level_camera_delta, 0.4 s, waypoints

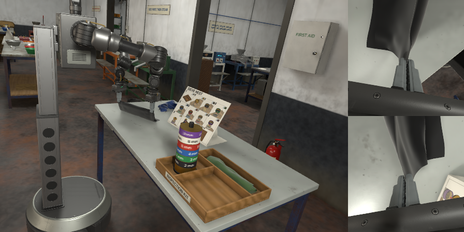R -87 554 1608, 2 100 4, 51 -4 86, 3. L -346 554 1763, 3 100 3, -52 4 -86, 3. Base. Camera 654, 4 34 94, 99 -12 0

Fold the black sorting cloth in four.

R520453537508500495501 L522452539509501496502 B500500500
